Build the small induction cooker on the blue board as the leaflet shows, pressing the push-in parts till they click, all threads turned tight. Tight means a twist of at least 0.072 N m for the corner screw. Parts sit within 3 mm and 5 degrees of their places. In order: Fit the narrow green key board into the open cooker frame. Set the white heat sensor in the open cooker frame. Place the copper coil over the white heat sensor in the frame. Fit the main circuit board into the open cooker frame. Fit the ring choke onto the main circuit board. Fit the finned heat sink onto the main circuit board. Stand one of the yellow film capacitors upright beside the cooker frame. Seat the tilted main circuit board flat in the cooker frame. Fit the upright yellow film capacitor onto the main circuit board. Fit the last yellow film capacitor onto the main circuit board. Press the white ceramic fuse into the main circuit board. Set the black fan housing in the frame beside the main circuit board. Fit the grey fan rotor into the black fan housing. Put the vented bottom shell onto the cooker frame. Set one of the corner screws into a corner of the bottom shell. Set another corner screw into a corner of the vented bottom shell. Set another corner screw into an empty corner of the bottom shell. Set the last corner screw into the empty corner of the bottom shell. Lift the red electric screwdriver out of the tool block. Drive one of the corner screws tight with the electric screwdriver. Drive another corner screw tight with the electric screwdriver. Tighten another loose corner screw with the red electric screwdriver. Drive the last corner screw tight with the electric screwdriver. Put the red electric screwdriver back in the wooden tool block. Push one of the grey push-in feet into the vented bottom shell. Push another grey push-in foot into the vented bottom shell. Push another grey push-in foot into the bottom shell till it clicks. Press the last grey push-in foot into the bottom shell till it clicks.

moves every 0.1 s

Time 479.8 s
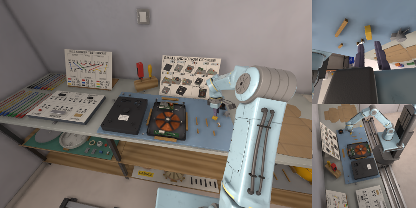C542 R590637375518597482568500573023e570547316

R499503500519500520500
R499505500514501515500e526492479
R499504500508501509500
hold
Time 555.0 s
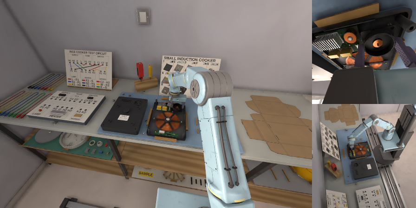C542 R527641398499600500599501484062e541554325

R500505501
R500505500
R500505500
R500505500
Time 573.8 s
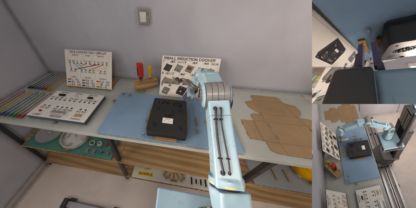C542 R550639419458591507484500401016e556572338

hold
hold
R500500500500500501500
R500501499501499509500
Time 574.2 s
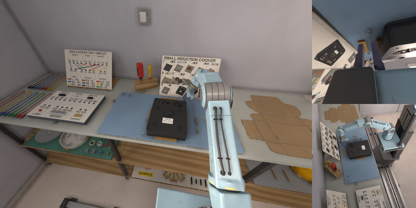C542 R550639419458590507485500401016e556572338

R500502498503499517500
R500503498504498524500
R499504497504498529500
R500508497503498530500
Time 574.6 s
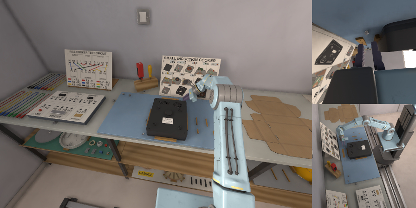C542 R549641418430571510487501401016e568575339

R500510496503498528500
R500512498502498517500
R500511499501499506484
R499507499
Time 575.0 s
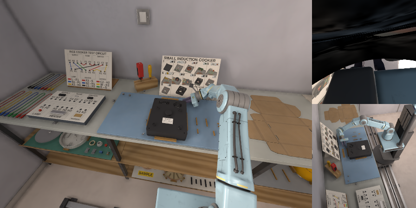C542 R549645417414550510489501401016e578584341

hold
hold
hold
hold
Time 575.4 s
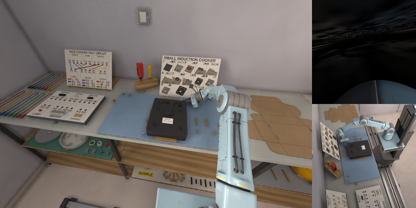C542 R549646417414550510489501401009e578584341

hold
hold
hold
R500483500
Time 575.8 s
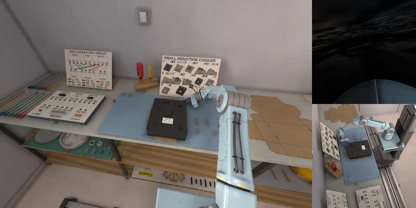C542 R549646417414550510489501401008e578584341

R500466499500499498500
R499461495499496488500
R498467492498492477500
R497478490499490470500
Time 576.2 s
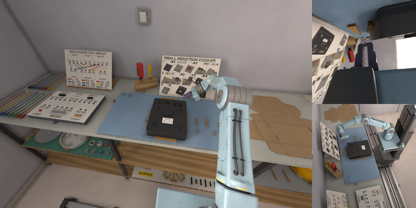C542 R549631415424564504495501400008e572573337

R497490489500489467500
R497496489502488466500
R497498489503488465500
R497500488504489466500
